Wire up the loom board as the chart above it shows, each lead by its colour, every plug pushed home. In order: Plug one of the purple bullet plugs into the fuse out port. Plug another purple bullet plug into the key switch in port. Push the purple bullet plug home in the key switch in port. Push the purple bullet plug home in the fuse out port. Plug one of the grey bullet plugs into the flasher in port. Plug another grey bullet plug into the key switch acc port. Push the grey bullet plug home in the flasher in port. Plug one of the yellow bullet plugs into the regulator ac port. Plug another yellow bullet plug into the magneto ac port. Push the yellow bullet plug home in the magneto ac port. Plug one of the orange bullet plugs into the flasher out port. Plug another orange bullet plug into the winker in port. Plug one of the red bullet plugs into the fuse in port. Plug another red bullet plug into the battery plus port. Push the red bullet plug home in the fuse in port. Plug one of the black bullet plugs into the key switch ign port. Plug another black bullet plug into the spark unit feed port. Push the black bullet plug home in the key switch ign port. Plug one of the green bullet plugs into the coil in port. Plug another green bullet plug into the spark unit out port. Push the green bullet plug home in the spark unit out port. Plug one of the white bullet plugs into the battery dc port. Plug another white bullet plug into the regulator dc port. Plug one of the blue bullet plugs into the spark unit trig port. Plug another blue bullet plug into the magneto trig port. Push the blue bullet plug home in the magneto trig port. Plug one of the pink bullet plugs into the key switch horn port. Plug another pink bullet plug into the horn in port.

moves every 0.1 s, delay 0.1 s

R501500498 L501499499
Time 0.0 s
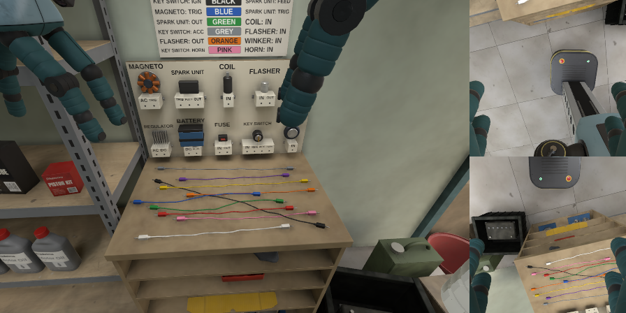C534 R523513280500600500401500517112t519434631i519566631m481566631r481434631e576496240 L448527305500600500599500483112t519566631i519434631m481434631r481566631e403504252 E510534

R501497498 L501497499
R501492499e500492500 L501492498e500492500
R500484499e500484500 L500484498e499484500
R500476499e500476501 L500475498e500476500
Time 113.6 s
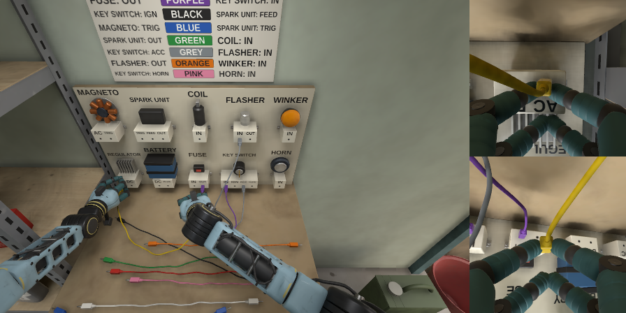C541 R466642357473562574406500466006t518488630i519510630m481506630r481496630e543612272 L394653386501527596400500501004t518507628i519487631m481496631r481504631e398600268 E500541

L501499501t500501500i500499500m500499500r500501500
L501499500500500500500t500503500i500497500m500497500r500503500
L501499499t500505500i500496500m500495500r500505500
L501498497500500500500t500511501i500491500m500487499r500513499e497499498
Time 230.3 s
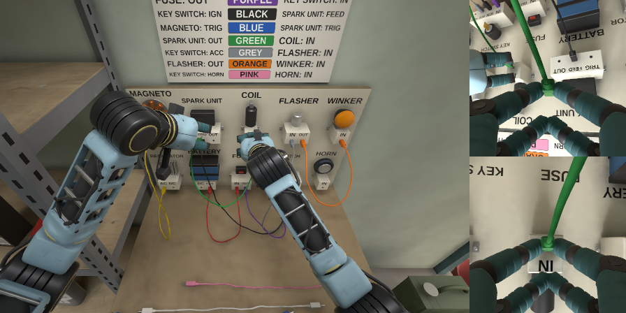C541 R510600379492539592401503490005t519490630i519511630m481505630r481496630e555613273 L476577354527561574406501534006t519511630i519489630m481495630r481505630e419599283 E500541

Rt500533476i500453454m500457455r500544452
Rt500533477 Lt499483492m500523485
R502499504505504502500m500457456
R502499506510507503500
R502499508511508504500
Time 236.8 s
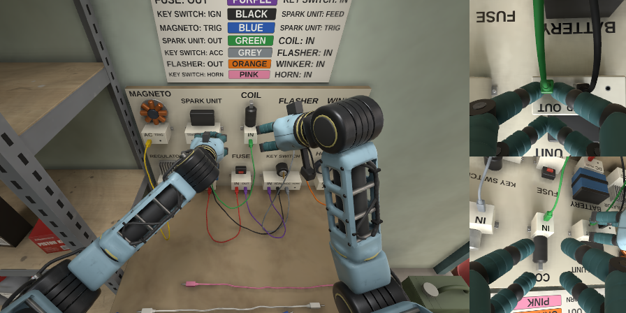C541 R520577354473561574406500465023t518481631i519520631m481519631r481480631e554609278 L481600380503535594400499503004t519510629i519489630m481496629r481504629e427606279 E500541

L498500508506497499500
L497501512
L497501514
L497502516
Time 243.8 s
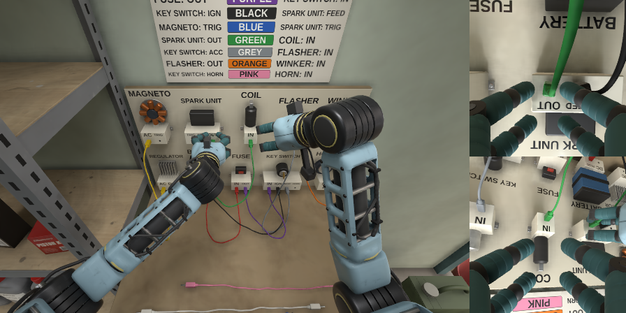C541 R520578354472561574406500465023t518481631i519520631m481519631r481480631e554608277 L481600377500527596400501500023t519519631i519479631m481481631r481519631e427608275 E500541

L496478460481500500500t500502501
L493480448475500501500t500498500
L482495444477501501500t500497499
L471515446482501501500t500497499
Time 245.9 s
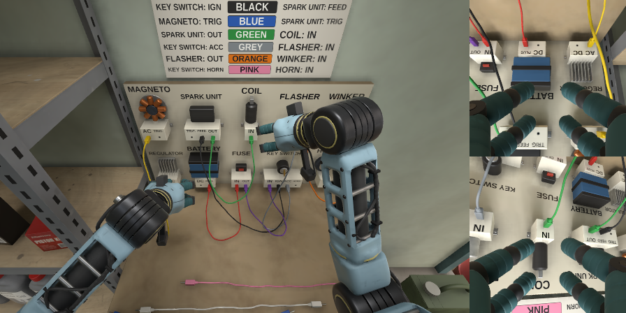C541 R520578354473561574406500465023t518481631i519520631m481519631r481480631e554609277 L461610342500562579400500500024t518520631i519480631m481480631r481519631e409614256 E500541

hold
hold
hold
hold
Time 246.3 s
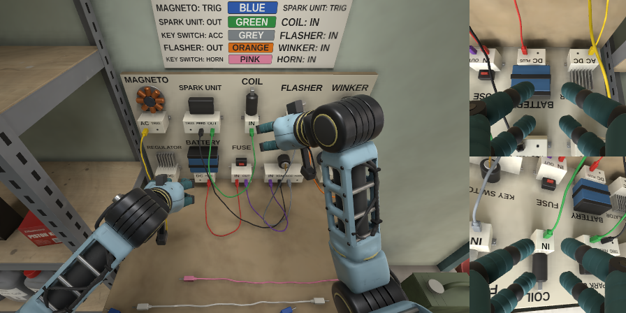C541 R520577354473561574406500465023t518481631i519520631m481519631r481480631e554608278 L461610341500562579400500500024t518520631i519480631m481480631r481519631e409613256 E500541

hold
R501502497500501500500 L500502497
R505511489500506500500 L498510488500499500500
R509522478500513500500 L495520475500497501500
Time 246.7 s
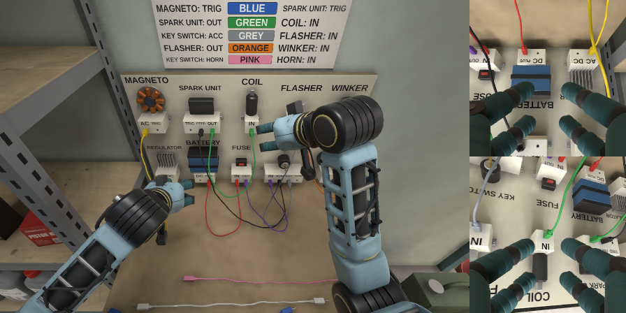C541 R520578354473561574406500465023t518481631i519520631m481519631r481480631e554609277 L461610341500562579400500500024t518520631i519480631m481480631r481519631e409614256 E500541

R515536464500521500500 L491533460501495503500
R519547453500528500500 L488543448501493504500
R522554447500532500500 L487550441501492504500
R522556446500533500500 L486551440501490503500
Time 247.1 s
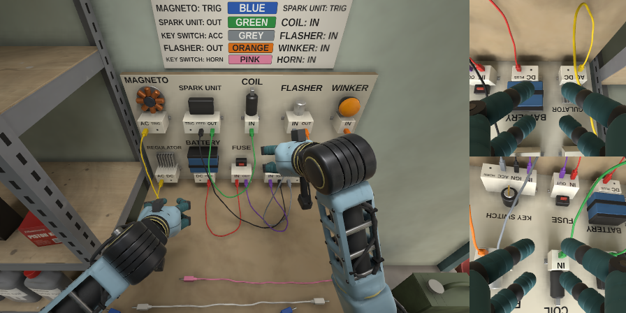C541 R525589344490561578401500487023t518481631i519520631m481519631r481480631e557617265 L458620330494561579400497495024t518520631i519480631m481480631r481519631e404615244 E500541

R523557447499533500500 L485546442501484502500
R523557447499533500500 L485538445500476501500
R523557447499533500500 L486525454500468500500
R523557446500533500500e500502435 L488514463500464498500
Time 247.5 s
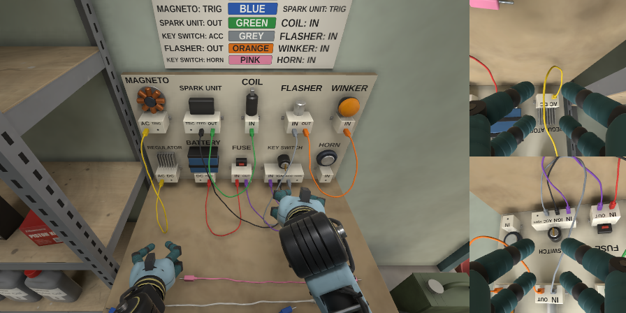C541 R534608326520561576403500526023t518481631i519520631m481519631r481480631e563625243 L452637310479560577403495477023t518520631i519480631m481480631r481519631e401614226 E500541

R523557446499533500500e492498435 L489506471501462497500e549521479
R523557447499533500500e483493436 L490504474500462496500e560518473
R521558450497533502500e478489445 L490508477498462494500e570513467
R519558456495532504500e477489459 L490513480496464492500e574507467
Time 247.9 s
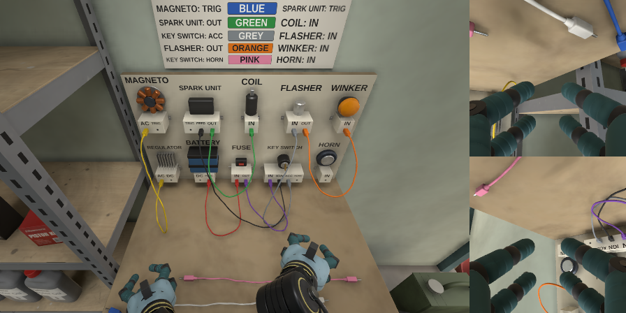C541 R542628308548562562421499561023t518481631i519520631m481519631r481480631e562625220 L447641298450560562421498438023t518520631i519480631m481480631r481519631e416620217 E500541

R514550471493526507500 L492519487494472491500e564502476
R508537486493518509500 L495521494493481491500e544500488
R503521496494510507500 L498516499495490493500
hold
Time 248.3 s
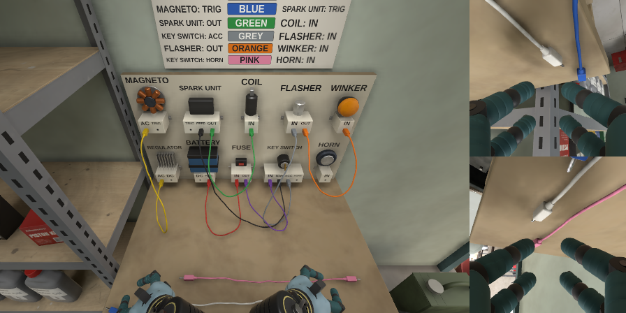C541 R548646296560569540445499583023t518481631i519520631m481519631r481480631e555622210 L444646293439569538448500415023t518520631i519480631m481480631r481519631e437621208 E500541

L500503500
hold
hold
hold
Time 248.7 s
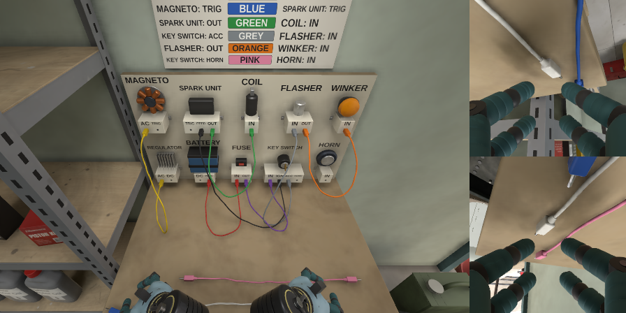C541 R548649295559572536448500585023t518481631i519520631m481519631r481480631e553622211 L444649292440572534451500413023t518520631i519480631m481480631r481519631e440621208 E500541

hold
R500500501 L500500501
hold
hold
hold
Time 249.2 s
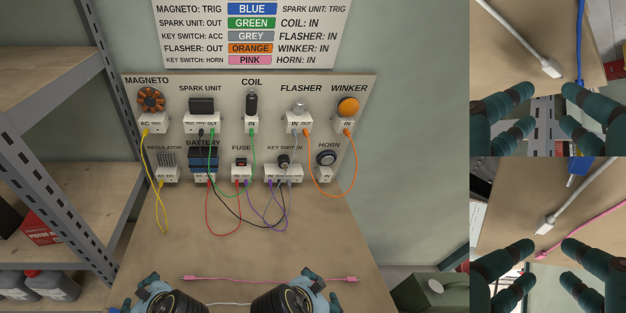C541 R548649296559572536448500585023t518481631i519520631m481519631r481480631e553622211 L444649293440572534451500413023t518520631i519480631m481480631r481519631e440622208 E500541

R503504501503502496500 L498504500502497505500
R505509502505503492500 L495509501505495509500
R505514502506504490500 L495514501505495510500
R504516501505503492500 L496515500505496508500
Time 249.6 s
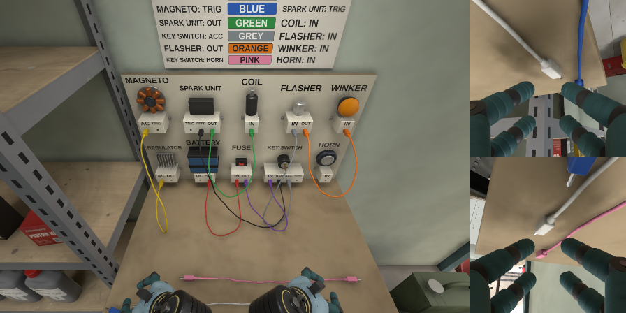C541 R549650296563569537449500586023t518481631i519520631m481519631r481480631e553622211 L443650293435568534454500411023t518520631i519480631m481480631r481519631e440622209 E500541

R503514500503502495500 L498514500
R502510500 L499510500
R501506499
L500502499
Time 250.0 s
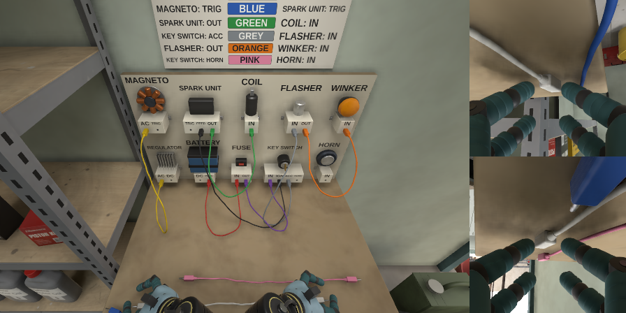C541 R550655297569562538452500588023t518481631i519520631m481519631r481480631e554623212 L442655293429562534457501410023t518520631i519480631m481480631r481519631e440622210 E500541

L500501499500500500500
hold
R500500500
hold
Re491498496
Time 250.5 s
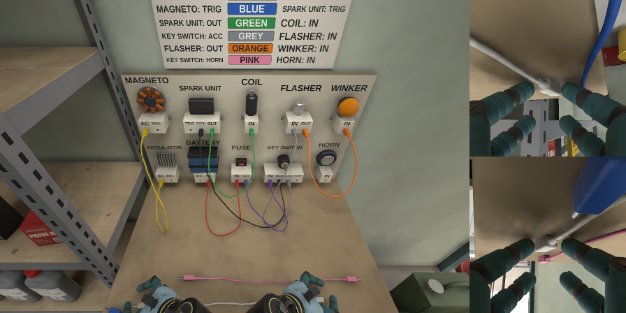C541 R550655297569562538452500588023t518481631i519520631m481519631r481480631e554623212 L442655293429562535457501410023t518520631i519480631m481480631r481519631e440622210 E500541

Re483496491
R499500499t500505500i500495500m500495500r500504500e479494489 Lt500496500i500505500m500504500r500495500
R498500499e485495492 L501500499
R498500499t500505500m500495500r500504500 L502500499t500496500m500504500r500495500
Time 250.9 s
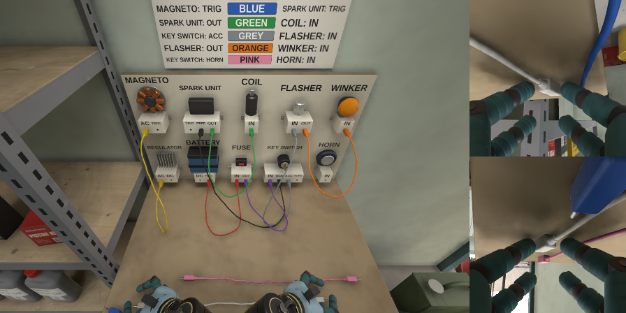C541 R550655297569562537452500588019t518483631i519518631m481518631r481482631e550621210 L442655293429562535457501410020t518518631i519481631m481482631r481518631e440622210 E500541

Rt500505500i500495500m500495500r500504500 Lt500496500i500505500m500504500r500495500
Rt500505500i500495500m500495500r500504500 Lt500496500i500505500m500504500r500495500
Rt500505500m500495500r500504500 Lt500496500i500505500m500504500r500495500
R500500499t500499500i500500499m500495500r500504501 Lt500496500i500506500m500504500r500495500
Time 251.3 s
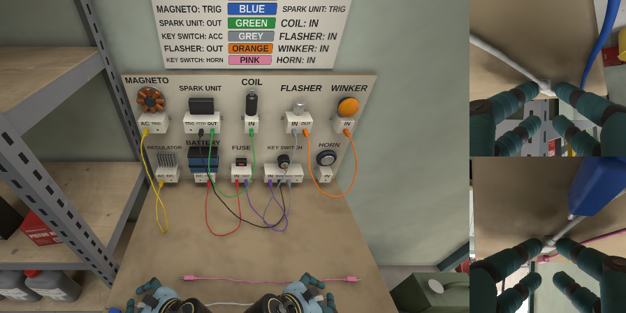C541 R550655297569562538452500588011t518488631i519515632m481512631r481487631e548621209 L442655293429562535457501410012t518513631i519485632m481486631r481512631e440622210 E500541

Rm500495500r500504501 Lt500501500i500502499m500504500r500495500
Ri500500499m500495500r500504500 Lm500504500r500495500
Rm500496500r500506500 Lm500504500r500496500
Rt500503499i500497499m500497498r500504498 Lm500504500
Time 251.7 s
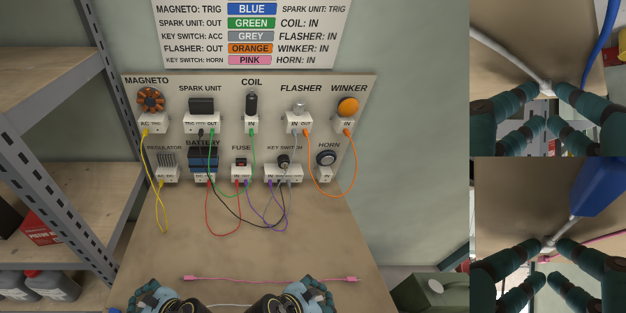C541 R550655296569562538452500588012t518487631i519516631m481506631r481491631e548621208 L442655293429562535457501410012t518514631i519485632m481491631r481506631e440622210 E500541

Rt500515494i500480491m500481489r500520489 Lm500505500
R499495500t500520491i500472486m500473483r500527483 L500496501t500490496i500517493m500515493r500484492
R496482502500498500500t500517491m500475484r500525484 L500484505499503500500t500476487i500536478m500533476r500465474
R488469505500493500500t500517491i500474486m500474483r500526484 L499474515499508500500t500469480i500543466m500541462r500457460
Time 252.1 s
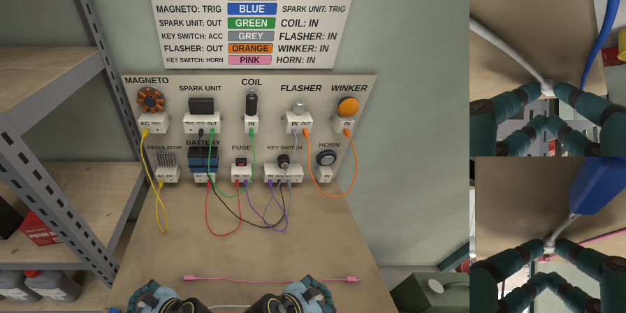C541 R549655296569562538452500588006t518490630i519513630m481504630r481494630e548621209 L442655293429562535457501410007t518512630i519489630m481494631r481505631e440622210 E500541

R471460512501483500500t500518490i500473485m500474482r500527482 L498473535498518499500t500475485i500535475m500535472r500463470
R454456519501474500500t500520489i500469482m500470479r500530479 L498478553497528498500t500481491i500528483m500527481r500470479
R443456524500468499500t501523486i500465476m500466473r500534473 L497483565496534498500t501484493i500525486m500524484r500473482
R439457526500465499500t501526483i500461471m500463467r500538468 L497486569496536498500t501480490i500530481m500529479r500468477
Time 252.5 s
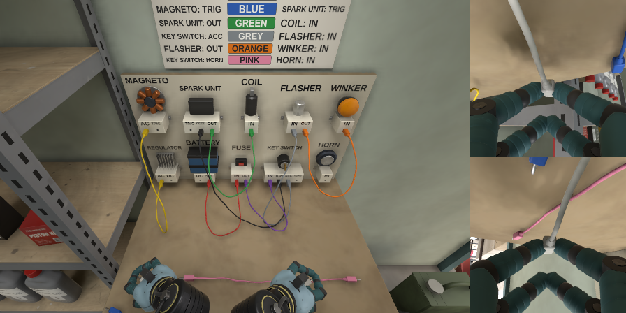C541 R538641302559562552434500575006t518491630i519513630m481504630r481494630e547621210 L442646307440564548437499422006t518511630i519489630m481495630r481504631e437623215 E500541

R438458526500464500500t500529480i500457465m500460461r500541462e495507526 L497488570497537498500t500476486i500535475m500534473r500464470
R438459526501464500500t500532477i500454459m500457455r500543456e498508536 L498488570497537497500t500473483i500539470m500538467r500460464
R438459526501464500500t500532476i500454457m500457454r500544454e498508544 L498488569497537497500t500470480i500542464m500541461r500458458
R438459526501464500500e499506555 L498489570496537497500t500468477i500545458m500543455r500455452
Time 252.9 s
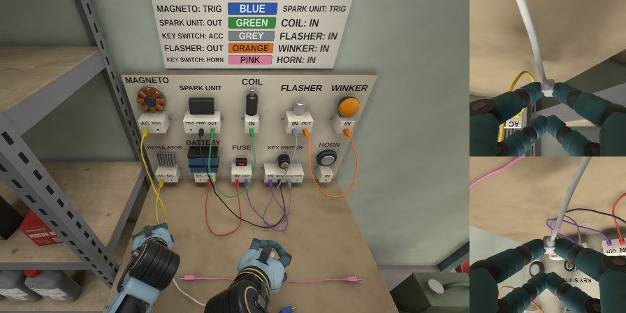C541 R516626311533562571409500542005t518491629i519512630m481503630r481494630e544623218 L442643331467568565410497456005t518511629i519490630m481495630r481504631e428625228 E500541

R437458526500463500500e499503564 L498493572494535496500t500468477i500545457m500543454r500455451
R437458526500463501500e501497575 L498498570492530496500
R438458526500463501500e503488582 L498505557490519496500t500468477m500543455
R442460524500465501500e505480581 L499509539490510498500
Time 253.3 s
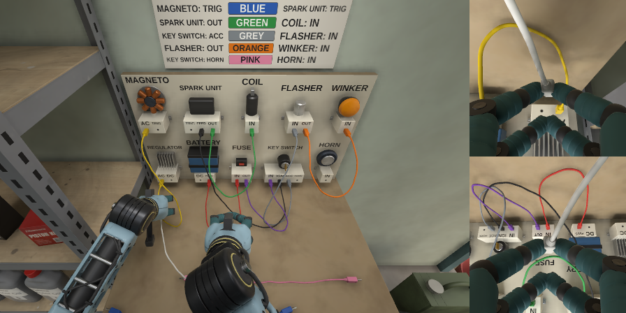C541 R493612320500562578400500500005t519492629i519512630m481503630r481494630e544624239 L442641356495575566400499494005t518510629i519490630m481495630r481504631e419620248 E500541

R453467519500471500500e503478564 L501508519493503499500
R467475512500478500500e499483541
R482485505 Li500545458m500543456r500456452
R492493501500494501500 Lt500472483i500541467m500539465r500459462
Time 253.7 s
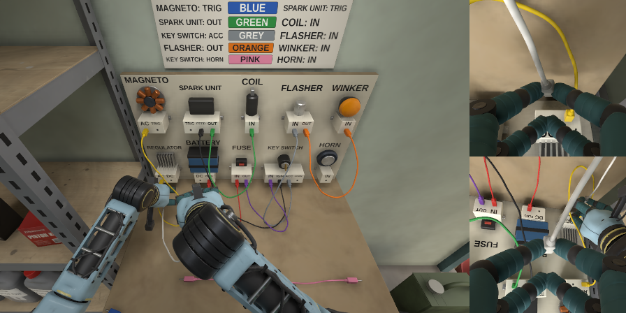C541 R477601326476562575405501469005t519492629i519512630m481503630r481494630e543617261 L442644363500580560400500499005t518510629i519490630m481495630r481504631e419617258 E500541

Lt500477487i500535475m500533474r500464471
Lt500482491i500528482m500527481r500471479
L501499500t500485493i500525486m500523485r500474483
hold
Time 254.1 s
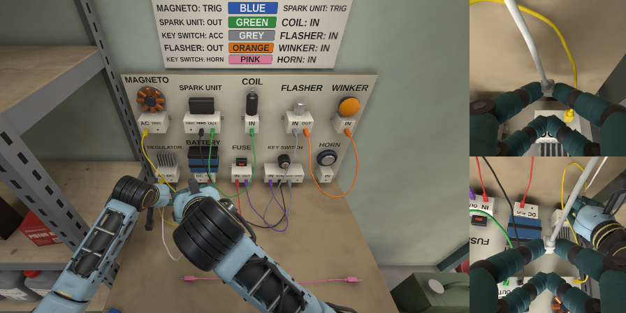C541 R476600327473562574406500466005t519492629i519512630m481503630r481494630e543616264 L442644363500580560400500499005t518511629i519489630m481495630r481504631e419617258 E500541

hold
R502499498 L501499498
hold
hold
hold
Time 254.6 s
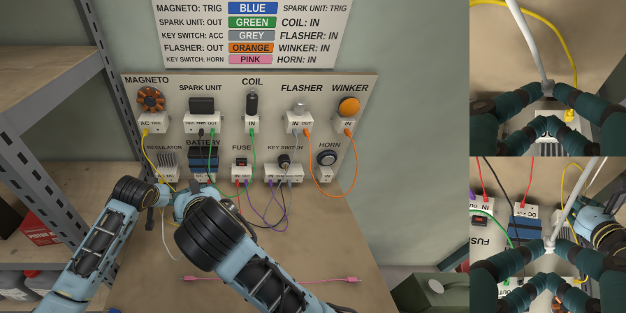C541 R476600327473562574406500466005t519492629i519512630m481503630r481494630e543617263 L442644363500580560400500499006t518511630i519489630m481494630r481504631e419617259 E500541

L501500503505500500500
L501502507511500500500
L501504511518500500500
Rt500531477 L501506514522500500500t500482491i500527483m500527482r500471480
L501505512521501500500t500479489i500532479m500531477r500467475
